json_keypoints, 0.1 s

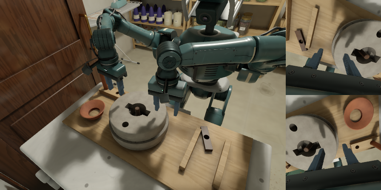R 472 -223 178, 0 -1 -100, -10 -100 1, 50. L 465 -2 166, 0 0 -100, 13 -99 0, 58. Base. Camera 814 160 588, -60 -44 -67, -53 84 -8
{"right": {"points": [471.3, -221.7, 298.1, 475.4, -187.8, 177.8, 468.4, -257.9, 178.4]}, "left": {"points": [464.8, -2.0, 285.6, 470.0, -40.8, 165.7, 460.0, 36.2, 165.5]}, "base": [0.0, 0.0, 0.000]}

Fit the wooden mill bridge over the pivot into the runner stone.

{"right": {"points": [455.9, -252.4, 307.1, 464.3, -222.9, 186.8, 448.2, -284.4, 187.4]}, "left": {"points": [450.7, 43.4, 279.6, 457.4, 17.4, 159.6, 442.3, 68.8, 159.5]}, "base": [-0.2, 0.1, 0.000]}
